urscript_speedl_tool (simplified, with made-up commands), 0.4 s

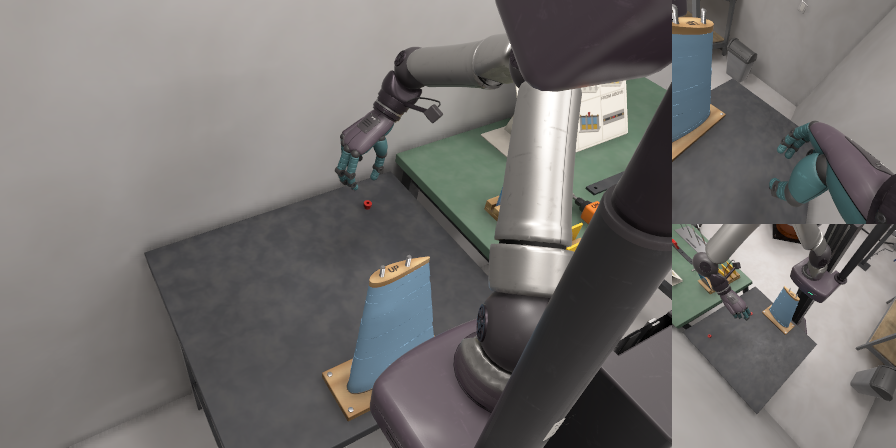R 88 736 867, 3 100 -6, -86 0 -51, 37, tips 15 21 124, 24 73 125, 6 73 126, -10 40 66, -21 39 60. Base. Camera 1041, 3 71 71, 100 -4 0

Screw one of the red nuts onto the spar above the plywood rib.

speedl(in_tool([-0.147, -0.087, 0.150, -0.04, -0.05, 1.17]), a=5)
rq_move(156)
set_thumb([0.000, 0.000, 0.000])
set_index([0.000, 0.000, 0.000])
set_middle([0.000, 0.000, 0.000])
set_ring([0.000, 0.000, 0.000])
set_little([0.000, 0.000, 0.000])
set_base([0.000, 0.000, 0.000])
